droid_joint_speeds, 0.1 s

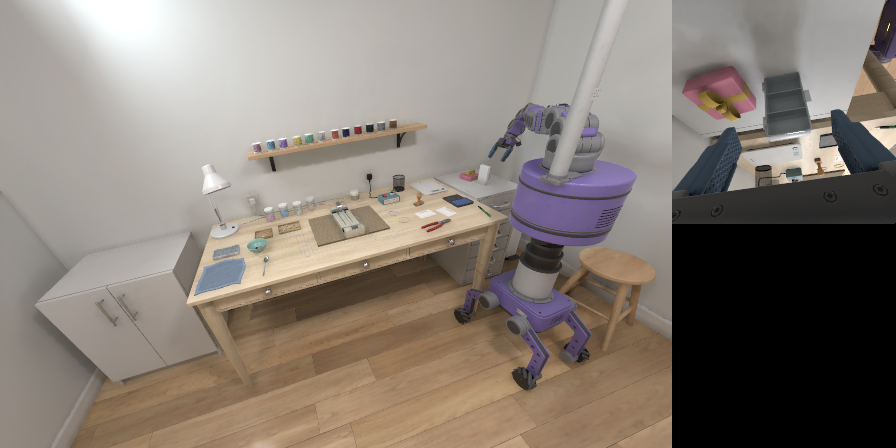R joints 29 34 7 -4 28 38 -125, 614 -309 168, 2 52 -85, -100 5 1, 94. Torso joints 157. Base. Camera -627 1173 736, 84 -22 -50, -32 -94 -12

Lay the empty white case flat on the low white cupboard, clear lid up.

[0.22, -0.08, -0.20, 0.24, -0.07, -0.23, -0.15, 0.00, 0.024, 0.000, 0.000, 0.00]
